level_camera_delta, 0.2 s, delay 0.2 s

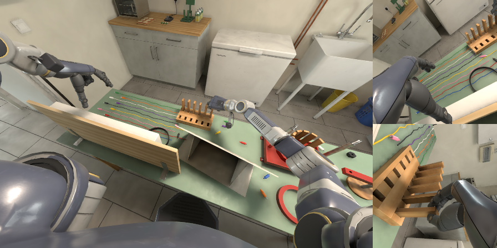R 169 578 545, 5 81 59, -93 -17 32, 6, tips 15 36 124, 23 57 125, 6 58 126, -10 40 61, -21 40 55. L -319 298 350, 0 100 0, -33 0 -95, 96, tips 15 12 123, 23 -106 124, 6 -106 125, -10 -40 66, -21 -39 60. Base. Camera 1470, 0 81 58, 100 0 0

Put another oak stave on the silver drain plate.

R521428492500500500494t503526489i498489495m499486493r500500497l500500498 L500500500500500500500t500500500i500500500m500500500l500500500 B500500500
